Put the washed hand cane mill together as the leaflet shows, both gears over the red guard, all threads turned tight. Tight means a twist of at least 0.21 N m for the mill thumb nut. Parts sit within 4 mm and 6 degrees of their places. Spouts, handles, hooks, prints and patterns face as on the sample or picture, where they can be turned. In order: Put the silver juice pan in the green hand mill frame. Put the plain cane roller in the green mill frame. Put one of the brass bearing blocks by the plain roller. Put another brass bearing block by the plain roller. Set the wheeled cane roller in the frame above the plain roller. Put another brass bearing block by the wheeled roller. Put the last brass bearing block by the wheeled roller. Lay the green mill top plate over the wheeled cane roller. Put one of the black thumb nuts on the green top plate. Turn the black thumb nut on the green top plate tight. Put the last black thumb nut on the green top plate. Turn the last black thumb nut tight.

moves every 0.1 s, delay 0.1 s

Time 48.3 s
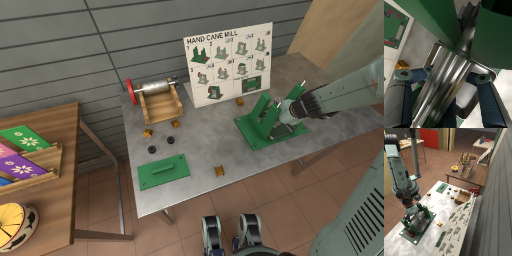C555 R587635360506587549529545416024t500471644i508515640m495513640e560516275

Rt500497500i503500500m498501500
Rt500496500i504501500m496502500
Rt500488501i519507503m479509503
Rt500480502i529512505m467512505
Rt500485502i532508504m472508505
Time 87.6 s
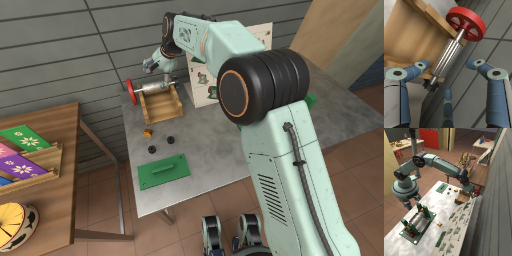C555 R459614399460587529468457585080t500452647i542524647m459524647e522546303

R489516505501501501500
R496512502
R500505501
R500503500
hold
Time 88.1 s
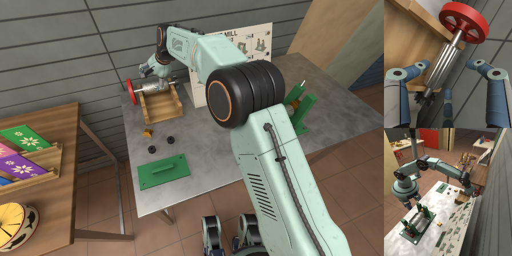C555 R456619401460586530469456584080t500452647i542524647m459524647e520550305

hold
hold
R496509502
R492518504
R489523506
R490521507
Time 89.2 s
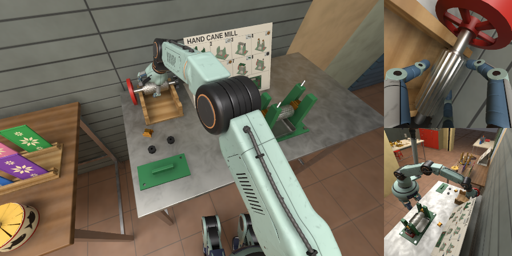C555 R450631404460586530469456584080t500452647i542524647m459524647e515561309

Rt500506500i495497500m505497500
Rt500512500i489494500m510494500
Rt500512500m510494500
Rt500510500i501500500m511494500
Rt500503499i499497499m502499499
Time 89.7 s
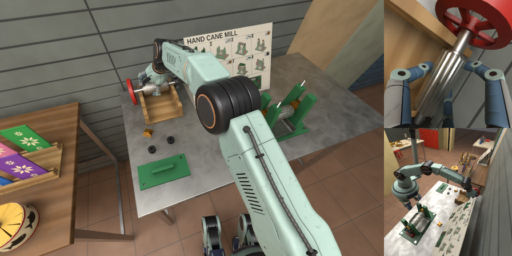C555 R450631404460586530469456584063t500460648i535522647m468519647e516561309

Rt500514496i484488495m513492495
Rt500526490i469479486m525484487
Rt500534486i463475480m533479481
Rt500534485i475477485m525480484
Ri488477491m516479488
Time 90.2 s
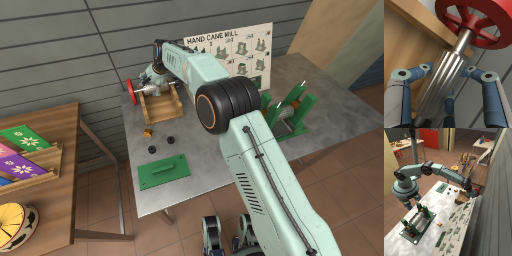C555 R450632404460586530469456584041t500461647i514519641m484517642e516561309

Rt500532487i494476493m512478489
hold
Ri494475493m511477490
R501494499
R501483499t500533487i496474493m510477490
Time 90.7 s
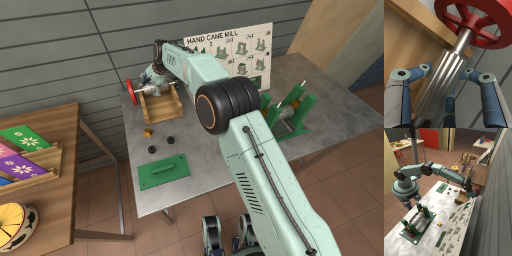C555 R450632404460586530469456584041t500461646i515519642m484516643e516562309

R501470498
R501451498i484482487m520484485
R503442497
R508435493499500500500
R513438489i488482490m515483488
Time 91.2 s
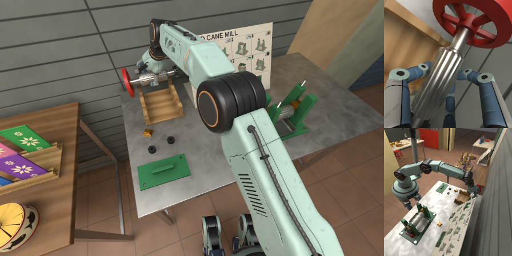C555 R451610403460586530469456584038t500458647i511517641m488515641e517555306

R520445483499500500500
R527454477498500500500i490482491m512483489
R535463472
R540473468498500499500i488483490m514484488
R541483466
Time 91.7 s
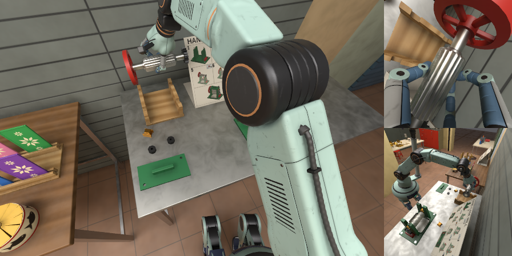C555 R466590391460587529469457585037t500458647i511517640m489515641e528533294

R542489466498500499500
R543491465
R543492465498500499500
R544493465497500499500
R545493466
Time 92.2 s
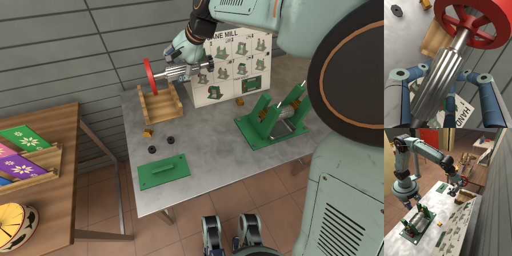C555 R489588373460588528469459586037t500458647i510517640m489515641e542516275

R545493468498499499500
R546493469
R548493472497500498500
R550493474
R551493478
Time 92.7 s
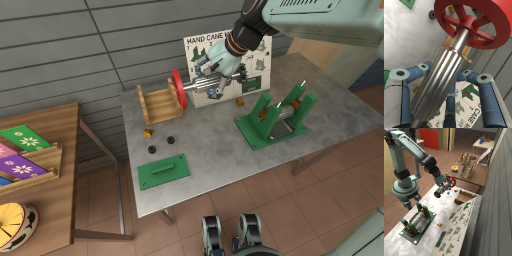C555 R515587358461588526469461587037t500458647i510517640m489515641e549508258

R551493482498500499500
R553493487497500499500
R553493491
R555493497
R554493503498500498500
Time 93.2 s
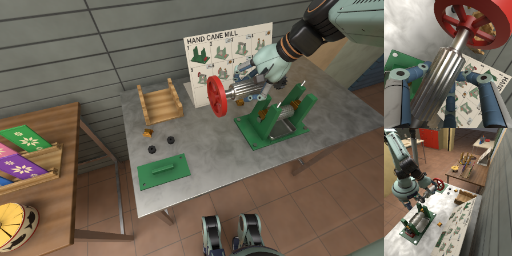C555 R543586352461589524469462587037t500458647i510517640m489515641e551507254

R554494509497500498500
R554495512
R553497513498500499500
R552499512
R545504510
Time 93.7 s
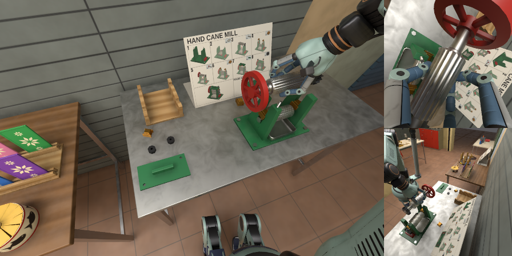C555 R571586358462590522468465588037t500458647i510517640m489515641e558512267

R534510508
R519512504
R508511501
R502505500
R500500499
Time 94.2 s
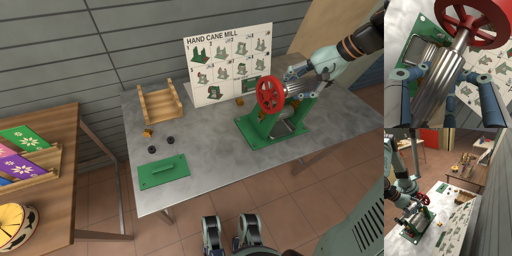C555 R581593361462590522468465588037t500458647i509517640m489515641e563515273

hold
hold
hold
hold
R501495499499500499500
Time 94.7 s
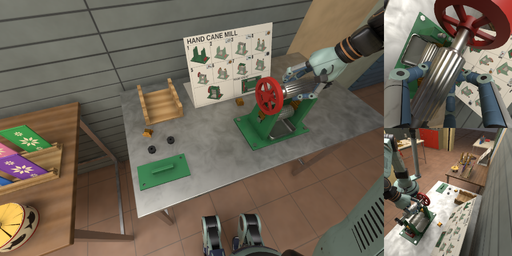C555 R581594361462590522468465588037t500458647i509517640m489515641e563515273

R500494498
hold
R500495498499500500500
hold
hold
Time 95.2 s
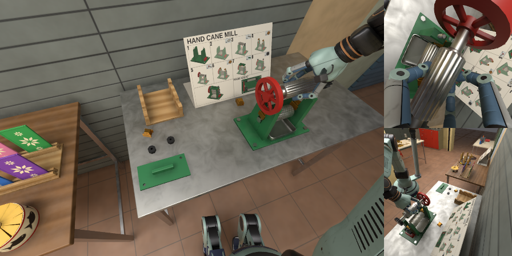C555 R581594361463590522468466588037t500458647i509517640m489515641e563515273

R500498499498499501500
R500502500496498502500
R500505501496498502500
R500505501497499502500
R499504500497499502500
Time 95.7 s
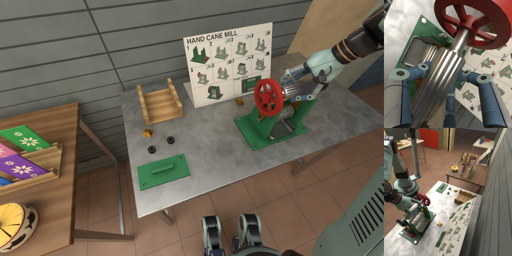C555 R581597361459590517467468589037t500458647i509517640m489515641e565518277

R500505500497499501500
R500507500
R501510499
R501512498
R501514498
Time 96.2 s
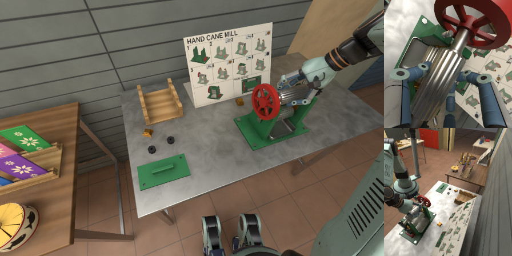C555 R580604361458589515467470589037t500459647i509517640m489515641e567520280

R500515499
R500516499
R501512499
R501506499
R501503498
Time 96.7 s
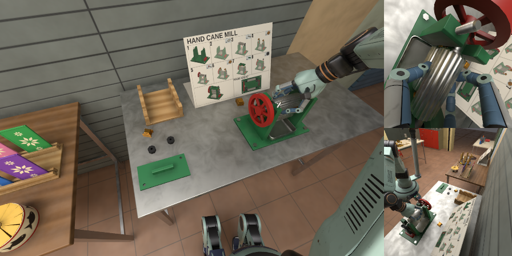C555 R580614362458590515467470589037t500459647i509517640m489515641e568522282

R501503498
R501500499
R501497499499500500500
hold
hold
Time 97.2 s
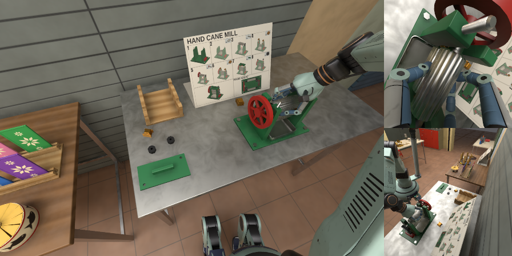C555 R580615361458589514467470589037t500459647i509517640m489515641e568522283

R501499499
R501500499
hold
hold
R501496500
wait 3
R501496499
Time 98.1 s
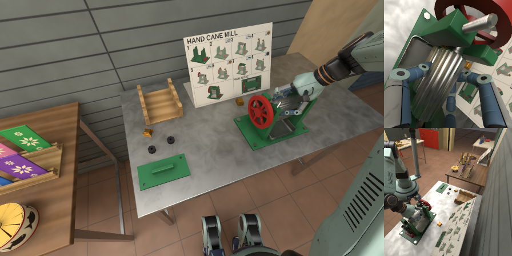C555 R581615361458589514467470589037t500460646i509518640m489516641e569522283

hold
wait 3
R500500500t500518496i494492496m508492495
Rt500501500i499500500m501500500
Rt500498500i502501500m498501500
Rt500496500i504501501m496501501
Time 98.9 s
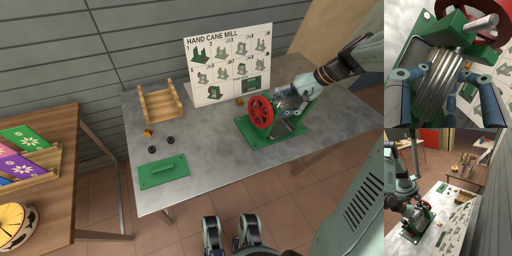C555 R581616362458590514467470589040t500458647i508519640m489517641e569522284

Rt500491500i518507504m482507503
Rt500488500i527511505m473511504
Rt500494500i525504505m477505504
Rt500502500i515499503
R499501500t500507500i507496501m495498501
